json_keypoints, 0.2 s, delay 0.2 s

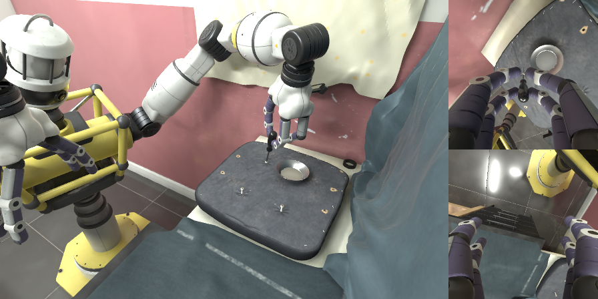R 478 -83 218, 0 0 -100, -58 81 0, 202, tips 29 -117 235, 29 116 235, -29 116 235, -29 -116 235. L 676 596 215, -22 20 -95, 86 -42 -29, 11, tips 29 19 235, 29 -18 235, -29 -22 235, -29 24 235. Camera 1106 -32 672, -62 53 -58, 65 76 0
{"right": {"points": [478.5, -83.2, 337.8, 543.0, -173.2, 217.7, 413.9, 7.1, 218.0], "thumb": [29.5, -116.6, 234.6], "index": [29.5, 116.4, 234.7], "middle": [-29.5, 116.4, 234.7], "ring": [-29.5, -116.4, 234.7]}, "left": {"points": [702.2, 571.8, 329.5, 689.2, 589.2, 210.5, 662.3, 602.3, 219.4], "thumb": [29.5, 18.5, 234.8], "index": [29.5, -18.3, 234.8], "middle": [-29.5, -21.7, 234.8], "ring": [-29.5, 23.7, 235.3]}}

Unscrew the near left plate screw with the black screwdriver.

{"right": {"points": [478.8, -82.7, 337.8, 543.3, -172.8, 217.7, 414.3, 7.4, 217.8], "index": [29.5, 116.3, 234.7], "middle": [-29.5, 116.3, 234.7], "ring": [-29.5, -116.3, 234.7]}, "left": {"points": [685.0, 573.4, 330.6, 670.4, 602.3, 214.0, 640.7, 592.6, 219.7], "thumb": [29.5, 19.0, 234.3], "index": [29.5, -18.5, 234.9], "middle": [-29.5, 26.1, 209.1], "ring": [-29.5, -26.0, 209.0]}}
